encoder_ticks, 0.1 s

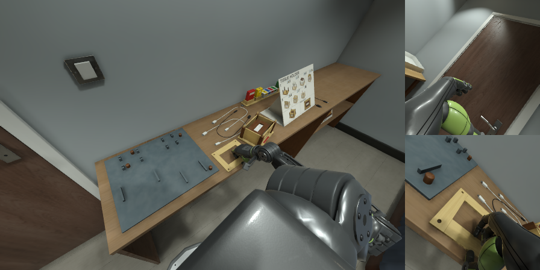R joints -40 36 31 114 44 -48 -5, 288 -480 -1, 3 -9 -100, 100 -7 3, 16, tips 17 25 107, 18 67 108, 6 45 63, -10 43 56, -22 42 51. L joints -48 11 74 143 108 -25 32, 254 436 388, 90 -44 0, -42 -85 -33, 96, tips 15 12 123, 21 -106 124, 4 -106 125, -13 -107 122, -28 -104 102. Torso joints 422. Base. Head -40 45. Camera 80 -53 633, 54 -45 -71, -64 -77 0
1591,2462,2398,3345,2546,1497,1993,16,17,25,107,18,67,108,6,45,63,-10,43,56,-22,42,51,1506,2177,2890,3673,3271,1767,2411,96,15,12,123,21,-106,124,4,-106,125,-13,-107,122,-28,-104,102,422,0,0,2048,1592,2564

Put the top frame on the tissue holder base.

1587,2467,2409,3357,2551,1486,1999,1,17,29,105,19,60,105,6,44,63,-10,43,55,-21,41,51,1506,2176,2890,3673,3272,1766,2410,96,15,12,123,21,-106,124,4,-106,125,-13,-107,122,-28,-104,102,422,0,0,2048,1593,2564
